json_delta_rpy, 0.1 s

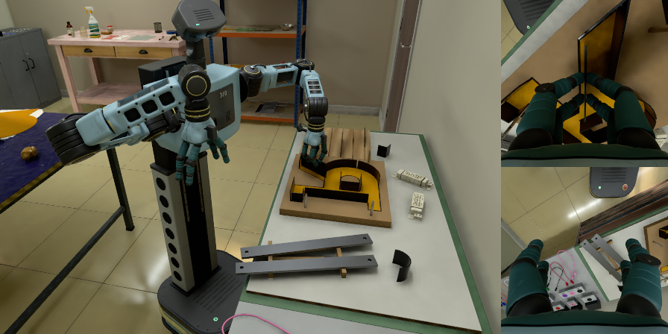R 337 -270 326, 0 0 -100, 0 100 0, 112, tips 19 -66 131, 19 66 131, -19 66 131, -19 -66 131. L 343 280 94, -1 0 -100, 19 98 0, 0, tips 19 8 130, 19 -6 130, -19 -6 131, -19 8 131. Base. Camera 957 -815 794, -56 66 -50, 77 63 -3

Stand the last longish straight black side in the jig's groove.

{}
